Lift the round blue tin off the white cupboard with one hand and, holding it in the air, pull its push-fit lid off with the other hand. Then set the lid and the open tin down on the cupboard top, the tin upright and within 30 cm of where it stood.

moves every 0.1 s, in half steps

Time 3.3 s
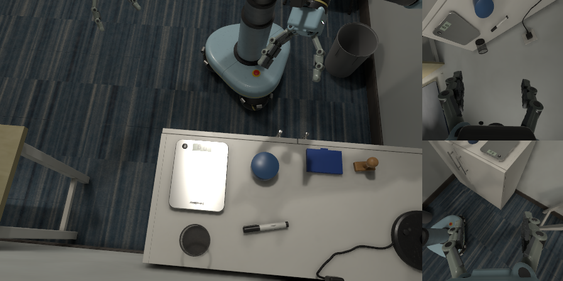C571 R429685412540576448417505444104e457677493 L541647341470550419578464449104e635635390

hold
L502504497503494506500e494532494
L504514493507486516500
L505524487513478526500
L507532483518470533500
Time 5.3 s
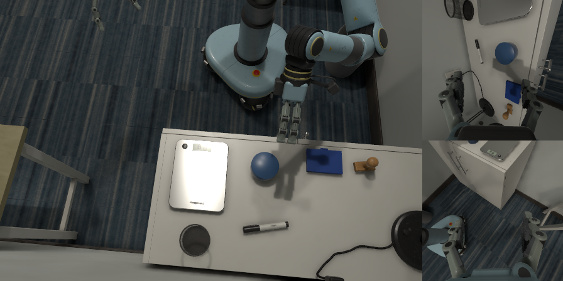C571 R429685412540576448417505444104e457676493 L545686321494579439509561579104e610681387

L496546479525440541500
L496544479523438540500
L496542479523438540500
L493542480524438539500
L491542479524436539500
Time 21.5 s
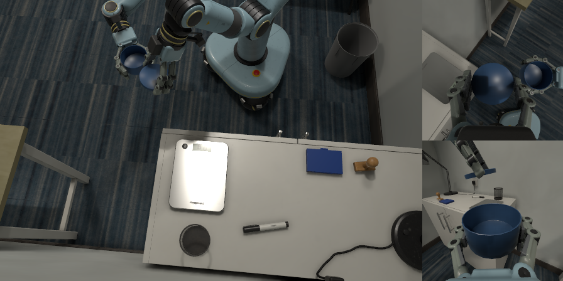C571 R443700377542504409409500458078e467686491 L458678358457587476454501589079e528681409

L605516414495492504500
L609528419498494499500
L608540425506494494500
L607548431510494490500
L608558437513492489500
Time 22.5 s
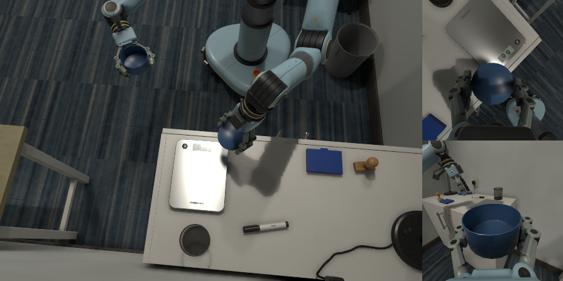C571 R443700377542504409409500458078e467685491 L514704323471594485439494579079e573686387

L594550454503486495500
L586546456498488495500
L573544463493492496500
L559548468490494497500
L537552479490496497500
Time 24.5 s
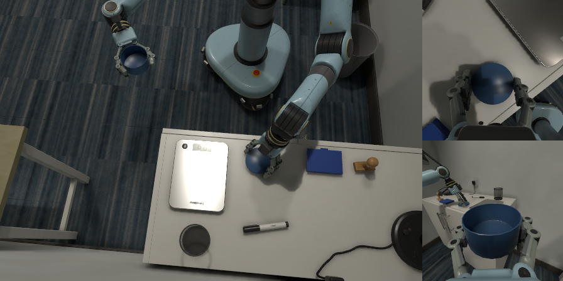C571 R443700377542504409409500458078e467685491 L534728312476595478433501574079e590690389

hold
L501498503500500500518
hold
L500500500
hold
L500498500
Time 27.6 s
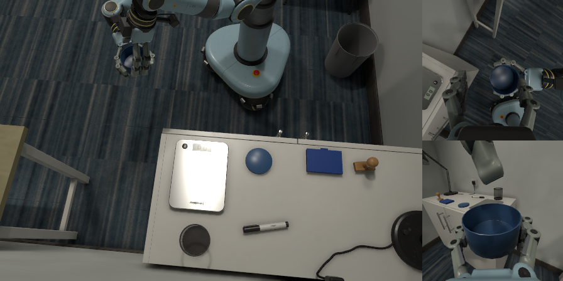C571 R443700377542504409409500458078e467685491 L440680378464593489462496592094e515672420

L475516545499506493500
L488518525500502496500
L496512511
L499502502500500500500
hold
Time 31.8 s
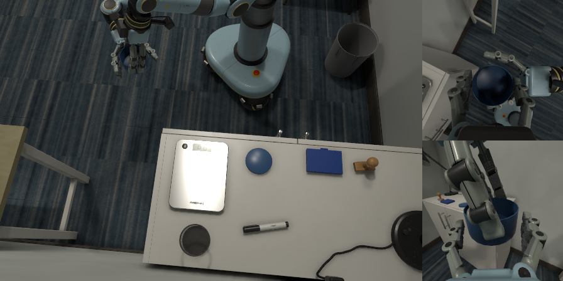C571 R441700381542504409409501458103e467688494 L438690383468594488464500593078e514677426

R476496555 L535482458501490503500
R476498555 L552498435501484503500
R479496550 L567512421502480501500
R484498541 L580522409503478499500
R488496530 L588524407503476499500
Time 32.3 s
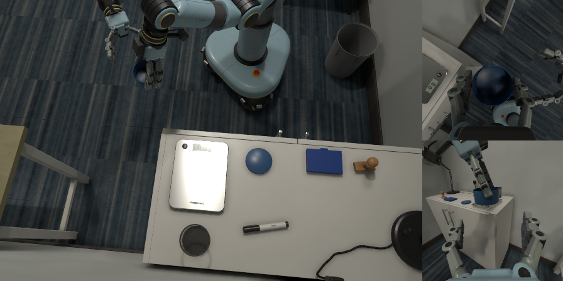C571 R435699393542504409409500458104e467697502 L451691367468594485452498588078e522680416

L594524406501476498500
L597524407500476496500
L599524408500476496500
R502498501 L601524412501476494500
L602522415501476494500
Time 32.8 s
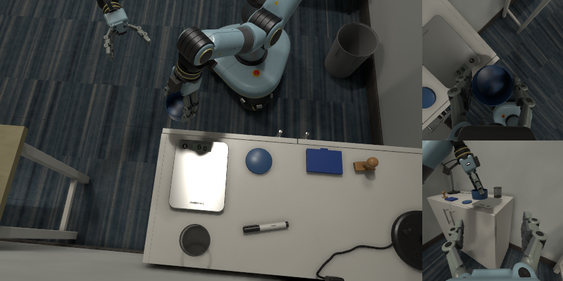C571 R434699395542504409409500458104e466698503 L475697344475595480435499576078e539685402

L604522416501476494500
L606522417500474496500
L606520420500474496500
L607518422500474496500
L609518423500476496500
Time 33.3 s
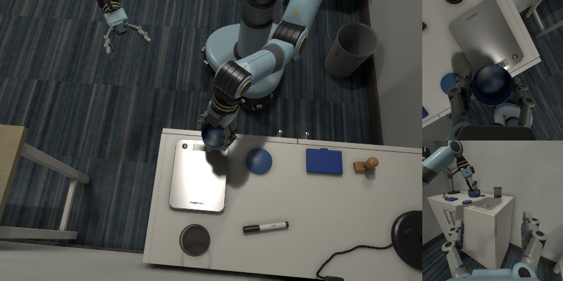C571 R434699395542504409409500458104e466698503 L502703323484596476420501560078e556684391

L612518422499474497500
L611516424498474499500
L611516427498474499500
L611514431498476499500
L608514437497476501500
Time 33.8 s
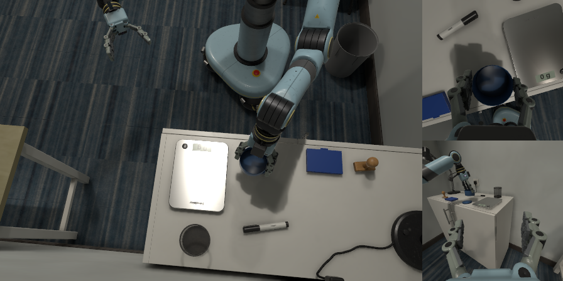C571 R434699395542504409409500458104e466698503 L529708304490596474409502541078e573679383

L602514440496476503500
L594514447494478503500
L585512454494482503500
L575514459492484502500
L561520468494488503500
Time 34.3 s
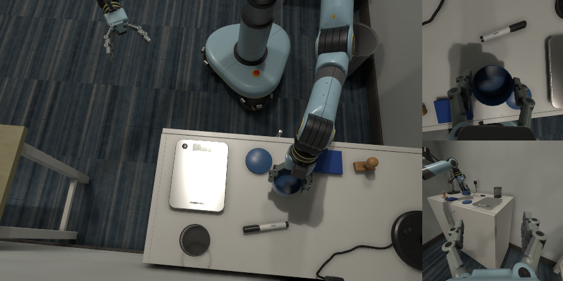C571 R434699395542504409409500458104e466698503 L552712291493595468403501524078e585675381

L537536479495492502500
L516544493
L503544499
L500536500
L500528500
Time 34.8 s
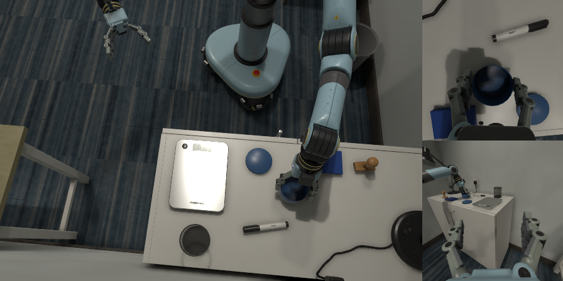C571 R434699395542504409409500458104e466698503 L557722288493594466402501521078e588678382

L499518502
L499508502
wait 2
R500500500
hold
R498500499
hold
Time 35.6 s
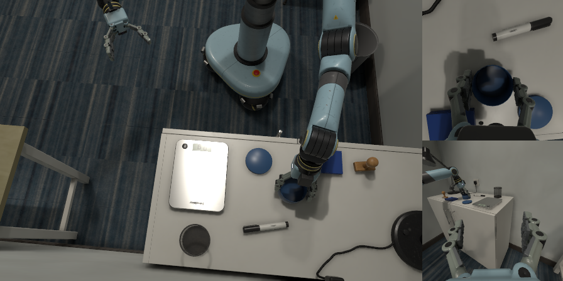C571 R434699395542504409409500458104e466698503 L557723288493594466402501521078e588678382

hold
R500500500
hold
hold
L500500500500500500500
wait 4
L500500500500500500520
hold
hold
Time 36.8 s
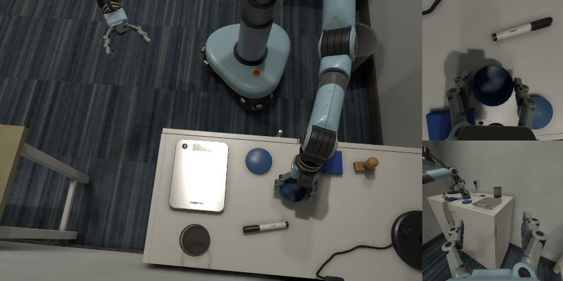C571 R434699395542504409409500458104e466698503 L557724288493594466402500521087e588678382

hold
hold
hold
L501492503500500500506
L501478507502500501500
L503458511
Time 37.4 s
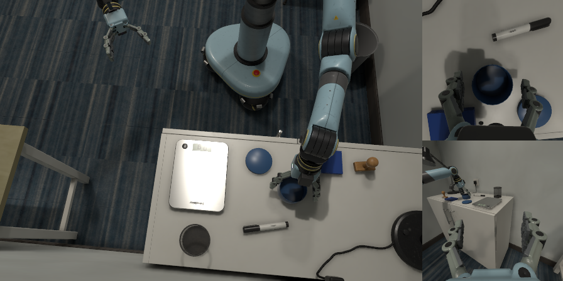C571 R434699395542504409409500458104e466698503 L557722288493594466402500521104e588678382

L504442514
L504430514
L501424514
L502426513
L502436513
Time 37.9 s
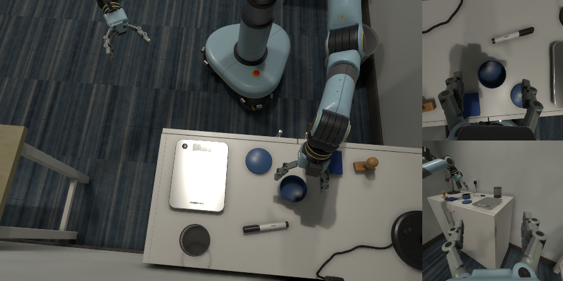C571 R434699395542504409409500458104e466698503 L558707291493594466402500520104e592675381

L501456510
L502478505
hold
hold
hold
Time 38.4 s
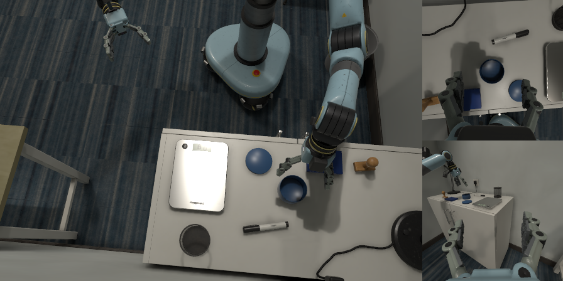C571 R434699395542504409409500458104e466698503 L558700292493594466402500520104e592673380

hold
hold
hold
hold
hold
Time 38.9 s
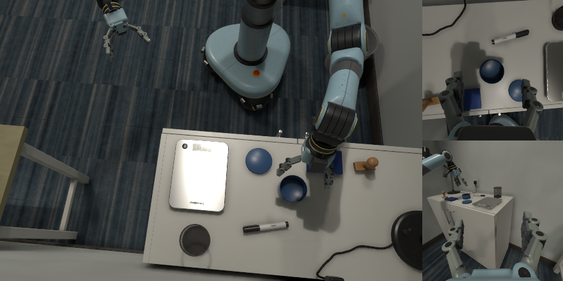C571 R434699395542504409409500458104e466698503 L558700292493594466402500520104e592673380

done
